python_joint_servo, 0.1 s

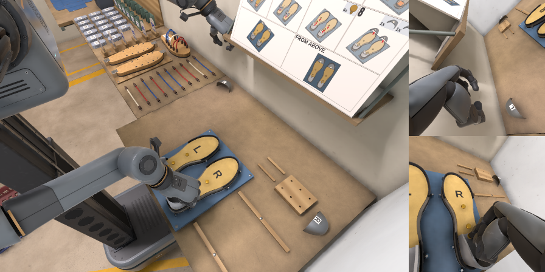R joints -49 28 -20 126 -22 -58 73, 249 -313 904, -9 10 -99, 74 -65 -13, 0, tips 23 42 81, 23 44 123, 6 44 75, -13 40 67. L joints 65 50 -79 90 78 -32 -17, 652 79 1058, 21 5 -98, -37 93 -3, 12, tips 17 -26 107, 26 -66 109, 6 -44 75, -13 -40 66. Torso joints 860. Base. Camera 199 -577 1529, 27 54 -79, 86 -51 -6
right.servo_j([-0.858, 0.487, -0.356, 2.197, -0.378, -1.012, 1.279])
right.gripper.move(0.000)
right.move_thumb(0.023, 0.042, 0.081)
right.move_index(0.023, 0.044, 0.123)
right.move_middle(0.006, 0.044, 0.075)
right.move_ring(-0.013, 0.040, 0.067)
left.servo_j([1.128, 0.881, -1.380, 1.576, 1.360, -0.562, -0.305])
left.gripper.move(0.012)
left.move_thumb(0.017, -0.026, 0.107)
left.move_index(0.026, -0.066, 0.109)
left.move_middle(0.006, -0.044, 0.075)
left.move_ring(-0.013, -0.040, 0.066)
torso.move(0.860)
base.move(0.000, 0.000, 0.000)

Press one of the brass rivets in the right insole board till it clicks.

right.servo_j([-0.844, 0.484, -0.366, 2.157, -0.382, -0.995, 1.292])
right.move_thumb(0.023, 0.044, 0.080)
right.move_index(0.023, 0.046, 0.124)
right.move_ring(-0.014, 0.040, 0.067)
left.servo_j([1.129, 0.874, -1.380, 1.565, 1.367, -0.564, -0.312])
left.move_thumb(0.017, -0.027, 0.107)
left.move_index(0.026, -0.067, 0.109)
